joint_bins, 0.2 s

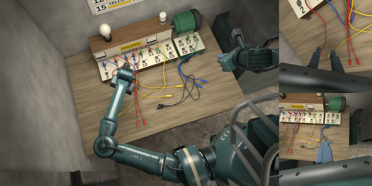R joints 149 26 -105 109 -67 75 63, 400 -41 1261, 53 8 -84, 26 -96 7, 0. L joints 89 60 -86 94 -105 98 -6, 496 384 998, 7 25 -97, -63 -74 -24, 28. Torso joints 412. Base. Camera 80 329 2051, 34 -3 -94, -30 -95 -8

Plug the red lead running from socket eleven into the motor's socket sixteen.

128 128 128 127 128 128 128 1 130 131 115 111 127 153 82 65 127 128 128 128
